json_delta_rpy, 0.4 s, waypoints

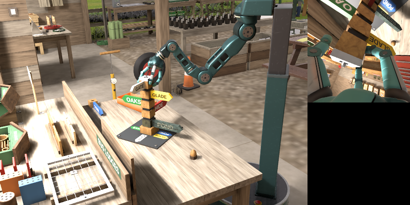R 546 307 321, 11 56 -82, -98 19 1, 65, tips 0 -80 152, 19 11 153, -19 11 152. Base. Camera -121 1880 892, 36 -86 -38, -93 -37 -5

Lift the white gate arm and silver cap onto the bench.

{"arm": {"position": {"x": 0.0, "y": -0.4, "z": -0.1}, "rotation": {"roll": 0.0, "pitch": -0.1, "yaw": -0.1}, "grip": 0.27, "thumb": {"thumb_x": 0.0, "thumb_y": 32.0, "thumb_z": 4.0}, "index": {"index_x": -7.0, "index_y": -4.0, "index_z": 0.0}, "middle": {"middle_x": 7.0, "middle_y": -4.0, "middle_z": 0.0}}}
